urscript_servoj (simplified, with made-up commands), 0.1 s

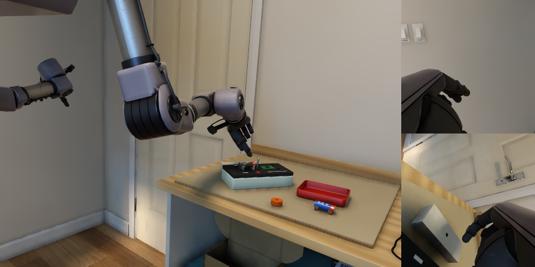R joints -3 16 98 10 -43 -35, 512 -398 906, 33 -43 -84, 86 50 8, 33, tips 15 13 124, 23 78 126, 5 43 75, -11 40 66, -27 37 60. L joints 1 3 98 -48 -64 102, 517 407 1005, 61 14 -78, -8 -97 -24, 96, tips 15 12 123, 26 -105 124, 5 -106 125, -16 -106 122, -40 -102 103. Torso joints 655. Base. Camera -479 -624 1151, 91 36 -20, 37 -93 5
right: servoj([-0.0600, 0.2839, 1.7162, 0.1730, -0.7527, -0.6165])
right: rq_move(167)
right: set_thumb([0.015, 0.013, 0.124])
right: set_index([0.023, 0.078, 0.126])
right: set_middle([0.005, 0.043, 0.075])
right: set_ring([-0.011, 0.040, 0.066])
right: set_little([-0.027, 0.037, 0.060])
left: servoj([0.0176, 0.0594, 1.7153, -0.8386, -1.1088, 1.7878])
left: rq_move(0)
left: set_thumb([0.015, 0.012, 0.123])
left: set_index([0.026, -0.105, 0.124])
left: set_middle([0.005, -0.106, 0.125])
left: set_ring([-0.016, -0.106, 0.122])
left: set_little([-0.040, -0.102, 0.103])
set_torso([0.655])
set_base([0.000, 0.000, 0.0000])

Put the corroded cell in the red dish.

right: servoj([-0.1459, 0.3437, 1.7980, 0.1839, -0.7377, -0.5492])
right: rq_move(180)
right: set_thumb([0.015, 0.016, 0.124])
right: set_index([0.022, 0.074, 0.126])
right: set_middle([0.005, 0.044, 0.075])
right: set_ring([-0.011, 0.040, 0.067])
left: servoj([0.0176, 0.0589, 1.7148, -0.8406, -1.1086, 1.7889])
set_base([0.000, 0.000, 0.0002])
